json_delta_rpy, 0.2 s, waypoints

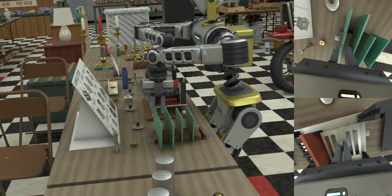R 272 -44 113, 9 0 -100, 0 -100 0, 7. L 350 329 120, 4 0 -100, -100 0 -4, 24. Base. Camera 506 1596 596, -9 -94 -32, -99 11 -6

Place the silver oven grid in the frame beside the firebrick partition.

{"right": {"position": {"x": 0.0, "y": 0.0, "z": -4.0}, "grip": 0.20}, "left": {"position": {"x": 3.1, "y": 6.5, "z": -26.0}}}
